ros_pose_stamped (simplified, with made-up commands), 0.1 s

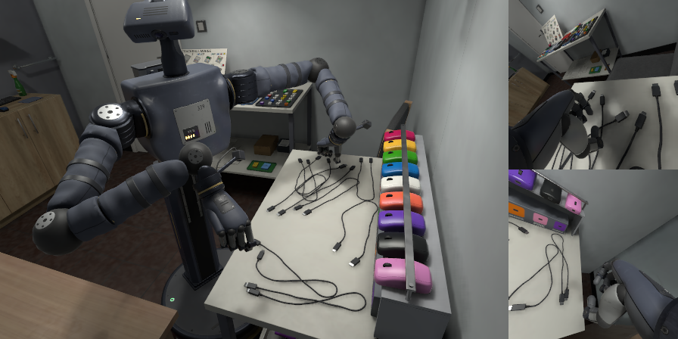R 494 -137 161, 0 0 -100, 100 -1 0, 12, tips 17 27 106, 18 66 108, 6 43 74, -10 40 66, -21 39 59. L 282 475 48, -1 8 -100, 94 -35 -3, 12, tips 17 -28 107, 18 -66 107, 6 -43 74, -10 -40 66, -21 -39 59. Base. Camera 947 -409 672, -69 51 -51, 63 77 -8
right_pose: {position: {x: 0.4941, y: -0.1368, z: 0.1607}, orientation: {x: 0.711, y: 0.703, z: 0.000, w: 0.000}}
right_gripper: {position: 0.0124}
right_thumb: {thumb_x: 0.0171, thumb_y: 0.0274, thumb_z: 0.1062}
right_index: {index_x: 0.0177, index_y: 0.0663, index_z: 0.1082}
right_middle: {middle_x: 0.0060, middle_y: 0.0434, middle_z: 0.0743}
right_ring: {ring_x: -0.0101, ring_y: 0.0403, ring_z: 0.0662}
right_little: {little_x: -0.0210, little_y: 0.0388, little_z: 0.0593}
left_pose: {position: {x: 0.2823, y: 0.4747, z: 0.0476}, orientation: {x: -0.821, y: -0.569, z: -0.020, w: 0.035}}
left_gripper: {position: 0.0118}
left_thumb: {thumb_x: 0.0170, thumb_y: -0.0279, thumb_z: 0.1065}
left_index: {index_x: 0.0176, index_y: -0.0663, index_z: 0.1074}
left_middle: {middle_x: 0.0065, middle_y: -0.0431, middle_z: 0.0740}
left_ring: {ring_x: -0.0099, ring_y: -0.0399, ring_z: 0.0660}
left_little: {little_x: -0.0215, little_y: -0.0390, little_z: 0.0594}
base: {forward: 0.0000, left: 0.0000, turn_left: 0.000}

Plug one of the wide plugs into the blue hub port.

right_pose: {position: {x: 0.4941, y: -0.1367, z: 0.1607}, orientation: {x: 0.711, y: 0.703, z: 0.000, w: 0.000}}
right_gripper: {position: 0.0121}
right_index: {index_x: 0.0176, index_y: 0.0663, index_z: 0.1082}
right_middle: {middle_x: 0.0060, middle_y: 0.0434, middle_z: 0.0745}
right_ring: {ring_x: -0.0102, ring_y: 0.0404, ring_z: 0.0668}
right_little: {little_x: -0.0207, little_y: 0.0388, little_z: 0.0594}
left_pose: {position: {x: 0.2821, y: 0.4736, z: 0.0481}, orientation: {x: -0.821, y: -0.569, z: -0.019, w: 0.035}}
left_gripper: {position: 0.0125}
left_thumb: {thumb_x: 0.0169, thumb_y: -0.0278, thumb_z: 0.1071}
left_index: {index_x: 0.0176, index_y: -0.0663, index_z: 0.1073}
left_middle: {middle_x: 0.0057, middle_y: -0.0434, middle_z: 0.0738}
left_ring: {ring_x: -0.0100, ring_y: -0.0399, ring_z: 0.0662}
left_little: {little_x: -0.0209, little_y: -0.0392, little_z: 0.0592}
base: {forward: 0.0001, left: 0.0000, turn_left: 0.000}
